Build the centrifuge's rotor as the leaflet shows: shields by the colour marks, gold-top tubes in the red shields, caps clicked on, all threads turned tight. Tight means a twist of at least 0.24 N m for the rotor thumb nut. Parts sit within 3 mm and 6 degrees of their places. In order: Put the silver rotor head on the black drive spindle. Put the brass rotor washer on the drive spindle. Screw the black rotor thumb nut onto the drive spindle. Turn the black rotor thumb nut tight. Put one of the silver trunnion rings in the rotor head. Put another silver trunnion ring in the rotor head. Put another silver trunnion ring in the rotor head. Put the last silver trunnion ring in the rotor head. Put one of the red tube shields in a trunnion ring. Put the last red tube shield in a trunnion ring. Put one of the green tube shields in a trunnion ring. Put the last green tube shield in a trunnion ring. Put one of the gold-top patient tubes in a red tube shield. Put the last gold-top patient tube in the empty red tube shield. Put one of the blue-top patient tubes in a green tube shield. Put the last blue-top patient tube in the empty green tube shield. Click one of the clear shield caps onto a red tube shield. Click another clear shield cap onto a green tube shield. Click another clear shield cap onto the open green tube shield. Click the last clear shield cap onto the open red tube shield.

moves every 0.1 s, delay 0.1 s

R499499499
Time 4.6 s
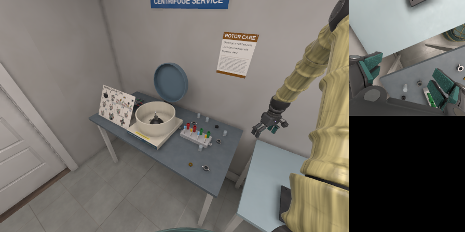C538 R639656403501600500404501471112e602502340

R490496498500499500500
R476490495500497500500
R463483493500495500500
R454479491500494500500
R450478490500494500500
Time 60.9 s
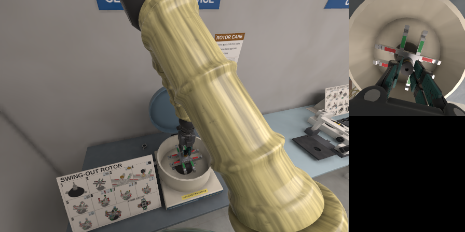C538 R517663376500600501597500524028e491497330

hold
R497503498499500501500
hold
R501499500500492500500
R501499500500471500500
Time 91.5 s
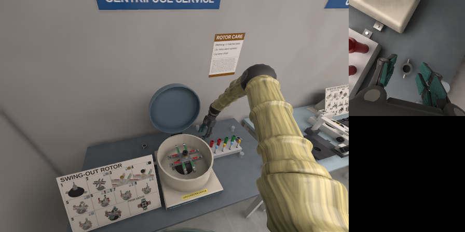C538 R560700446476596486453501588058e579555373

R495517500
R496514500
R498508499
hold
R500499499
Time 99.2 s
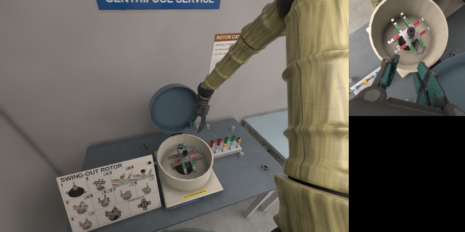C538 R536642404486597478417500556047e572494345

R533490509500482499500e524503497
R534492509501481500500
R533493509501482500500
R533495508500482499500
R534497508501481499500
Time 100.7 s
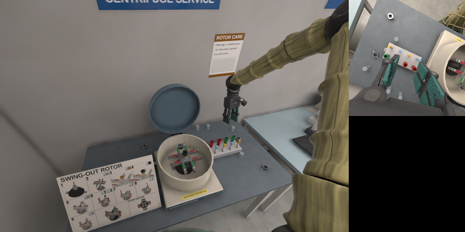C538 R589641419509597479409500459047e605506342

R529512514501481500500e517517502
R529513515501482500500e518519502
R528514515501482500500
R527515515501481500500
R526516516501481500500
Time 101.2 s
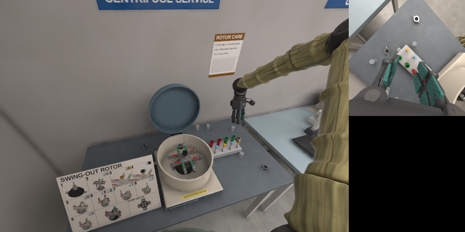C538 R607648428516598485431500427047e613516344

R525518515501482500500
R523519516502482501500
R523521516502481501500
R521523515501482500500e511524505
R519525514501482499500e510526506
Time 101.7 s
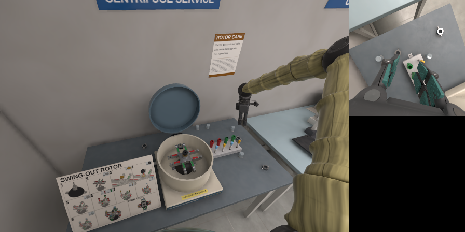C538 R621659436519598492461500408047e620527346

R517527513501481500500
R515528510501482500500
R511531507501489500500
R507532504501496500500
R504528502
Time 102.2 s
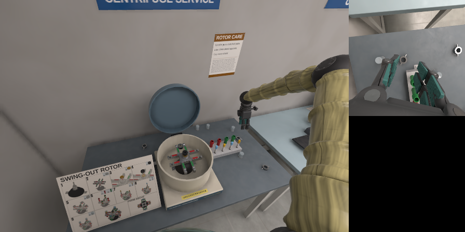C538 R630675442520598497487500401047e623541350

R502523500
R501520499
R501521498
R502522499e500517505
R502521500
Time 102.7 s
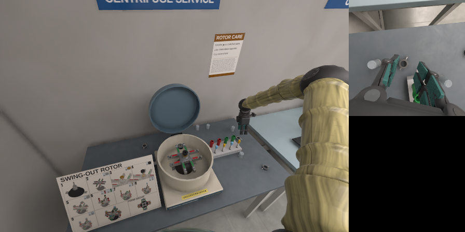C538 R631688443520598498488500401047e622550354

R502520500501501500500
R501519499
R501516499
R501512499500500500500
R500507499
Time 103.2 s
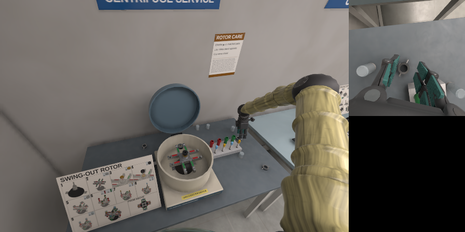C538 R633699442520598498487501401047e621558357

hold
hold
hold
hold
hold
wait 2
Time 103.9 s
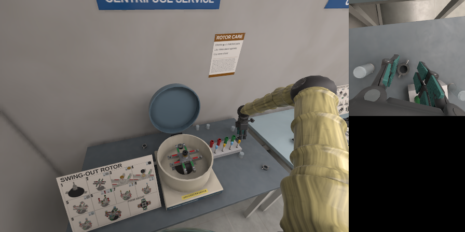C538 R633700442520598498487501401047e620560357

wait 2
R499506502500499500500
R499513503500498500500
R500516502500498500500
R501513501
R500507500
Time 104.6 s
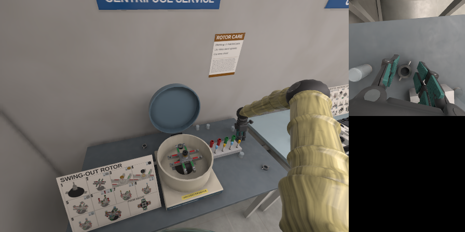C538 R633705443520598498489500401047e619564358

R499501500
hold
R499499499500499499475
hold
R499499500500500500500
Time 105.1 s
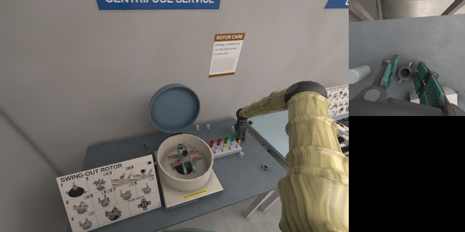C538 R633707444521598498490500401040e618566359

hold
hold
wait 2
R499490499
R497482499
R496478500e506486494
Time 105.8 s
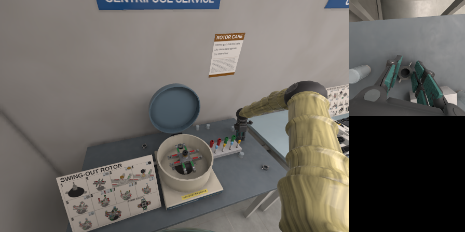C538 R633706443521598498490500401034e618564359

R497478500
R497478500
R497478500
R497477499
R496475499500501500500
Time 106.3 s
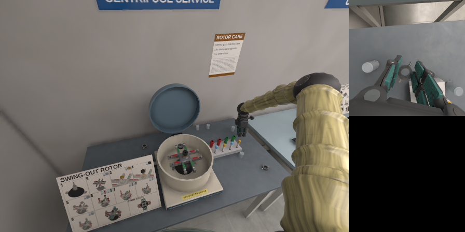C538 R632696444521598499490501401034e621556356

R496474500
R496475499
R497475500
R495476499500501500500
R487479491500504500500e501481493
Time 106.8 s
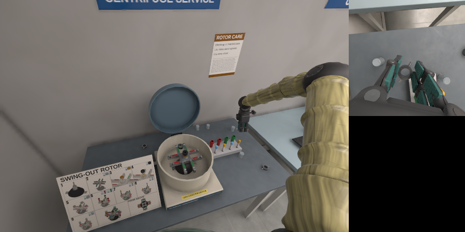C538 R630681444520598499489501401034e622547353

R477480484500507500500e498478494
R466481477499511500500e492473495
R460482472499515500500e487471497
R456484470499516500500e484470497
R455485470499517500500e482473498
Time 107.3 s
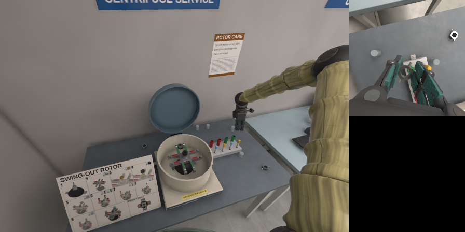C538 R616672434520598496472501404034e619533349

R455486470499517500500e480474499
R455486471499517500500e479475499
R455487472499517500500
R454487473499517501500
R453486473499517501500
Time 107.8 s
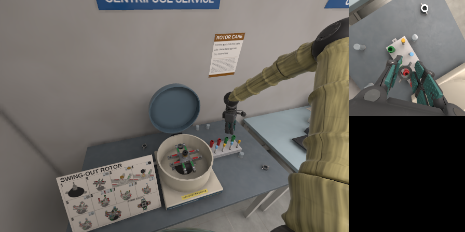C538 R593664419518598490444502417034e608518348

R452486473499517500500e475479499
R453487473499517500500
R454488472499517501500
R455489471500517501500
R456490469500516500500e475481495
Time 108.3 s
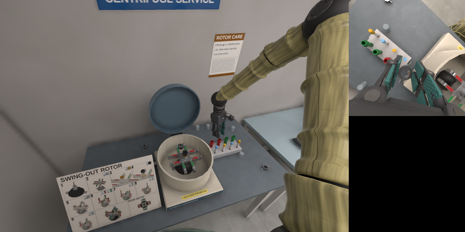C538 R569658404513598484421501439034e594506347

R457493466499511500500
R458497464499505501500
R461505464
R465513466
R475520475
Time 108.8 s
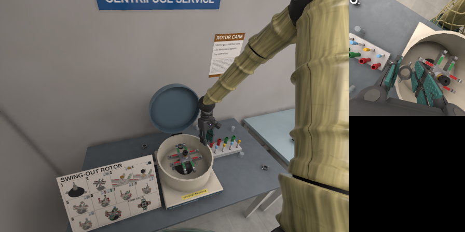C538 R546655386511598483412501453034e578497346

R486523486e484512513
R494520494e493513512
R499513499
R500509500500501500500
R499507499
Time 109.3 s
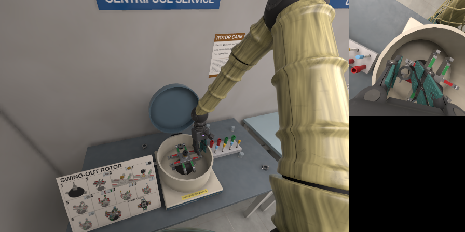C538 R539666379510598482412500453034e569501351

R499504499
hold
hold
hold
hold
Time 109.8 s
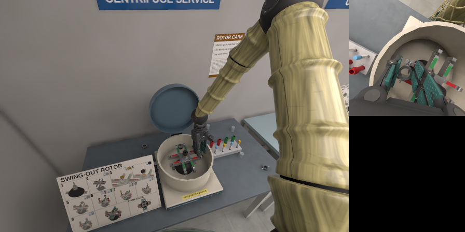C538 R539668379510598482411501454034e568502352

hold
hold
R499503499
R498506499
R498508500
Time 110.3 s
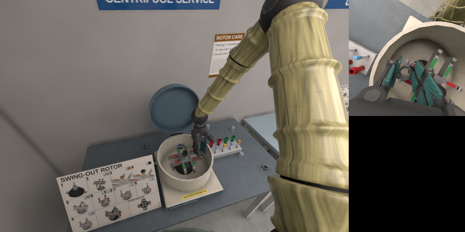C538 R539668379510598482411501454034e568503353

R498508500
R499505500
hold
hold
hold
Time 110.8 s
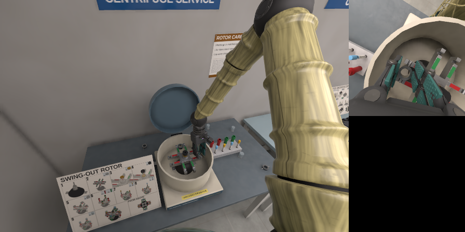C538 R539672379510598482411501454034e566505354

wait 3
R500501499
R501502499500500500518
R500502499
hold
hold
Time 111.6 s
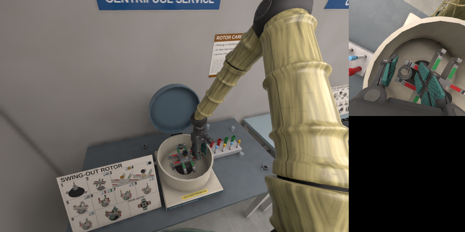C538 R539672379510598482411501453052e566505355

R500497500500499500506
R502483501500496500500
R507469502500493500500
R522464500500488500500e530477476
R537467496499484499500e539479474
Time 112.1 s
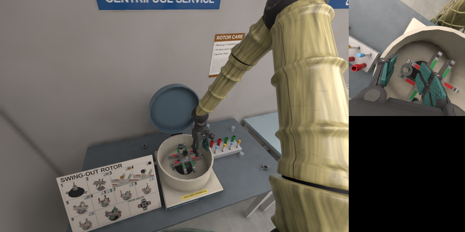C538 R541663379512598483415501447058e569500351

R548476495499482499500e540484476
R553486495499481499500e538489478
R554494496499481499500e536495481
R555499496499481498500e534499484
R555505498500481498500e531502489
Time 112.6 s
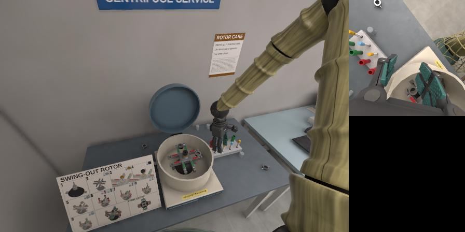C538 R565654377517598486436500423058e591493338

R555511500500481498500e528506492
R553516503500481498500
R552520505500481498500
R551522506500482498500e521516502
R550524505500482498500e522519503
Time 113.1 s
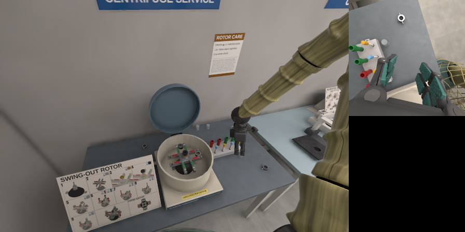C538 R597662378523597493470500405058e607497333

R549526505500481498500e520519503
R549526505500481498500e518519503
R549526503501481498500e518518502
R549526500501481499500
R550526498501481499500
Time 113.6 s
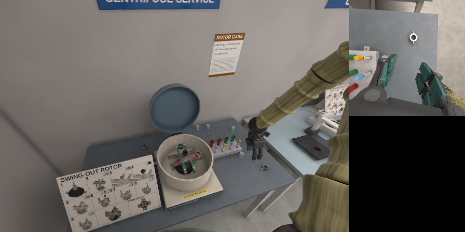C538 R623676380526597501505500400058e620508334

R550527497501482498500e517520502
R547528497501488498500e518524502
R544530496e519527502
R534529496501499499500e516527503
R522526498e513525504
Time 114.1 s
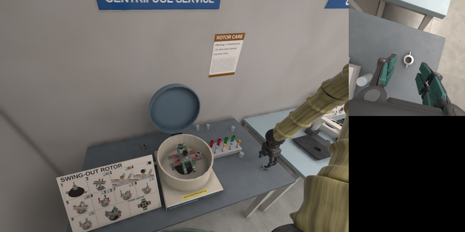C538 R648691378526596507526500403058e630521334

R511521500e509522505
R504515500e507516503
R501507499e504509501
Re502503500
hold
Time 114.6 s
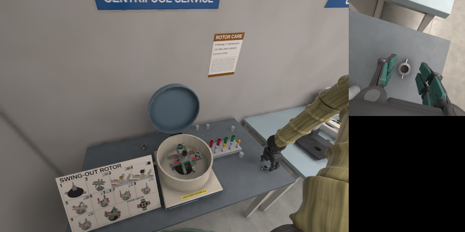C538 R652700378526596508526501403058e633530335

hold
hold
hold
hold
hold
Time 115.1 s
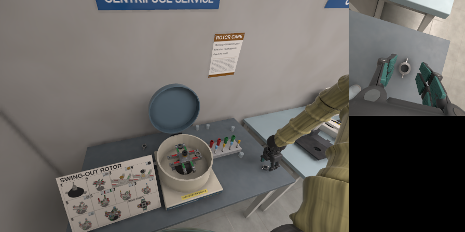C538 R652700378527596508526501403058e634530336

hold
hold
hold
R501506501500499500500
R503512502500498499500
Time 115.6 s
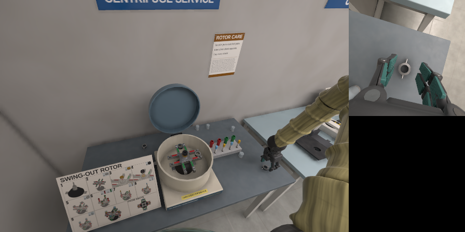C538 R653701378526596508526501403058e634530336

R504514502
R503512501500499500500e507513500
R501507500
hold
hold
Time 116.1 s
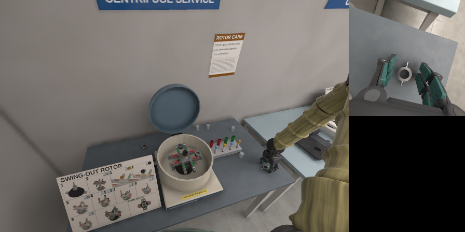C538 R655707379527596508528501404058e637537337

R499498500500500500464
hold
hold
hold
hold
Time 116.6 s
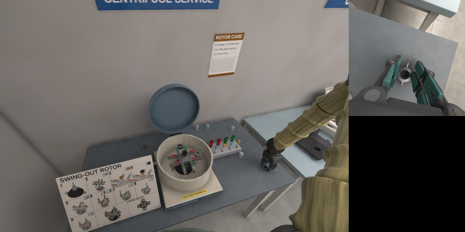C538 R654707379526596508528501404035e636536337

hold
R499500499
hold
hold
hold
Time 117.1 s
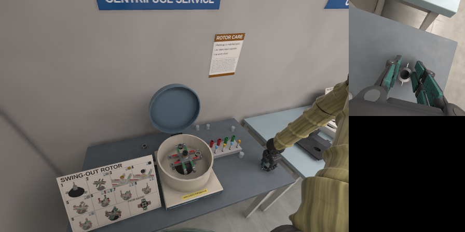C538 R655707379527596508528501404035e637537337

hold
R490486498
R479474495
R465470492e490473494
R453473489e491477494
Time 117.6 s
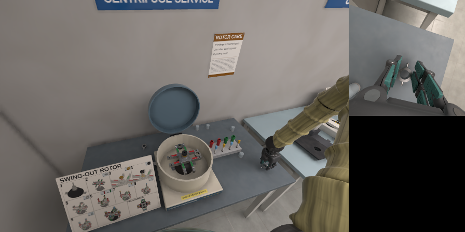C538 R648700377526596509528501404035e633531336

R447474489e489479497
R447474490e487480499
R448473490e485479500
R451473490e484479500
R453471491e482477499
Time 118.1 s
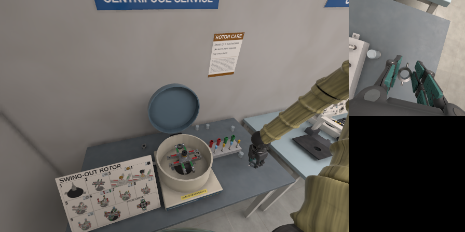C538 R621686372527596509528501404035e627518333

R456471492e480476498
R457469493e478473496
R458469494e476473495
R456467493e475473495
R453466493e475474495
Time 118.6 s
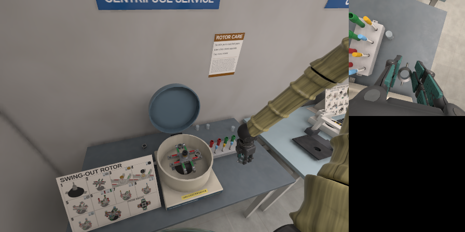C538 R598669368527596509528501404035e617504332

R452470493500501500500e475478496
R451475492e473482499
R449482492e471486504
R447487492e469491509
R444492491e467496514
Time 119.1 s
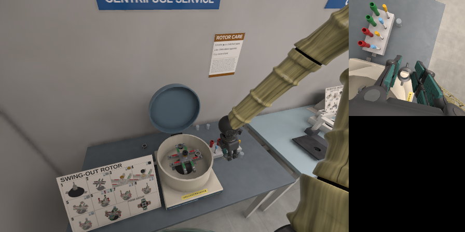C538 R572655364527596509527501404035e602492331

R444497490e464499517
R445503489e460503520
R446507490e458506521
R446511490e455510522
R447514490e454513522
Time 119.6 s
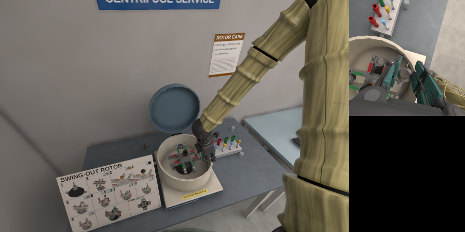C538 R543656359528596508527501404035e580492341

R456516491e461515520
R467517493
R482515497
R494512499
R499509500500501501500
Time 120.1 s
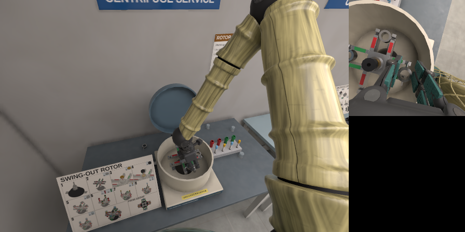C538 R525664355527596508527500404035e560499351

R500508500
R499505500
hold
hold
hold
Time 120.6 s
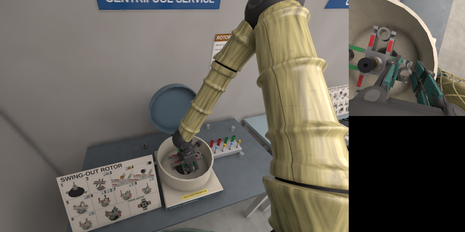C538 R525667355527596508526501404035e558502353

hold
hold
hold
R500497499501500497500
R500494499502500494500
R498492499502500493500
